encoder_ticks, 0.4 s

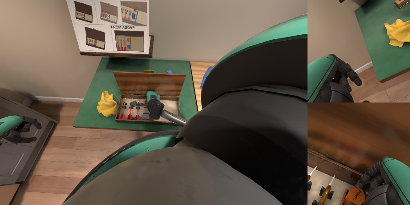R joints -23 20 -20 116 147 59 -96, 367 -207 43, 29 11 -95, 75 -64 16, 16, tips 15 24 124, 15 65 125, 7 45 63, -10 42 56, -22 41 51. L joints 53 83 -72 120 69 -39 12, 417 270 202, 0 0 -100, -86 50 0, 17, tips 15 -24 125, 15 -69 125, 6 -43 74, -10 -41 66, -22 -39 59. Torso joints 413. Base. Head -35 59. Camera 58 -39 636, 41 -29 -86, -58 -82 0
1786,2273,1824,3371,3725,2716,950,16,15,24,124,15,65,125,7,45,63,-10,42,56,-22,41,51,2649,2989,1228,3412,2828,1602,2186,17,15,-24,125,15,-69,125,6,-43,74,-10,-41,66,-22,-39,59,413,0,0,2048,1647,2724

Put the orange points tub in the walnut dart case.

1777,2251,1840,3376,3722,2708,926,20,15,21,124,15,68,125,7,45,63,-10,41,56,-22,41,51,2649,2989,1228,3412,2828,1602,2186,17,16,-24,124,15,-69,125,6,-43,74,-10,-41,66,-22,-39,59,413,0,0,2048,1649,2724
